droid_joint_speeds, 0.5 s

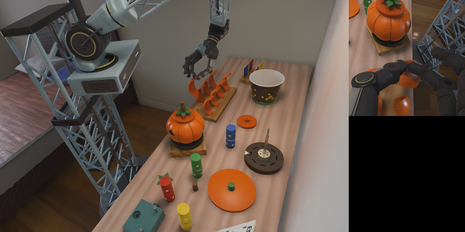R joints -2 62 44 108 -43 87 -84, 443 193 249, -44 -63 -64, -89 42 20, 0, tips 0 -12 175, 30 51 178, 0 11 175, -30 50 178. Torso joints 693. Base. Camera 510 -794 818, -17 75 -64, 99 10 -14

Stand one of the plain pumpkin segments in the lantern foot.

[0.00, -0.02, 0.01, 0.01, 0.01, 0.01, 0.00, 1.00, 0.000, 0.000, 0.000, 0.000, 0.000, 0.000, 0.000, 0.000, 0.000, 0.000, 0.000, 0.000, 0.000, 0.000, 0.000, 0.000]
